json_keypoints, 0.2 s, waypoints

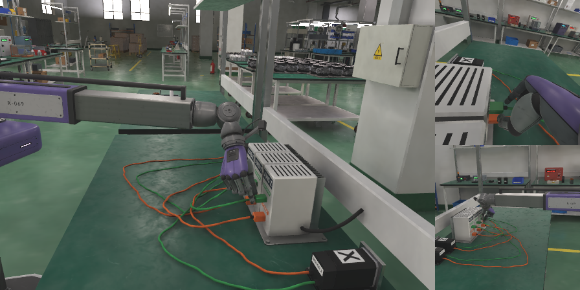R 910 68 104, 43 4 -90, -2 -100 -5, 9, tips 15 28 122, 15 67 123, 6 36 86, -8 31 76, -18 32 67. Base. Camera 996 -693 499, -23 92 -32, 97 25 4
{"arm": {"points": [857.6, 63.2, 211.8, 910.0, 82.5, 104.6, 909.4, 53.3, 103.0], "thumb": [15.0, 27.6, 122.0], "index": [15.1, 67.3, 122.8], "middle": [6.0, 36.4, 86.5], "ring": [-8.2, 30.8, 76.0], "little": [-17.9, 31.7, 66.8]}, "base": [0.0, 0.0, 0.000]}

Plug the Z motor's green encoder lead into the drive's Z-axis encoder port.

{"arm": {"points": [848.5, 61.4, 223.4, 900.9, 83.9, 116.4, 900.3, 48.5, 114.5], "thumb": [15.0, 22.6, 122.0], "index": [15.1, 73.3, 122.8], "middle": [5.9, 36.4, 86.6], "ring": [-8.3, 31.6, 78.1], "little": [-17.9, 32.3, 71.1]}, "base": [0.1, 0.1, 0.000]}
